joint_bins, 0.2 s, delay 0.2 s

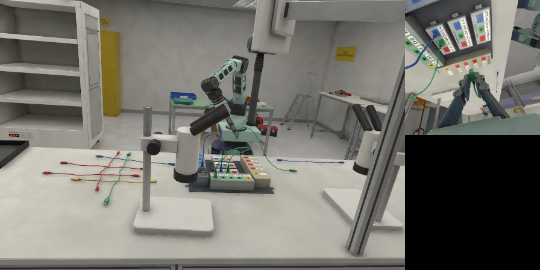R joints 19 30 -16 82 35 90 50, 502 -119 221, 1 55 -83, -100 2 0, 15. Torso joints 428. Base. Camera 1760 -433 606, -95 11 -31, 9 99 8

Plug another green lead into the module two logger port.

140 154 133 120 135 128 113 0 128 128 128 128
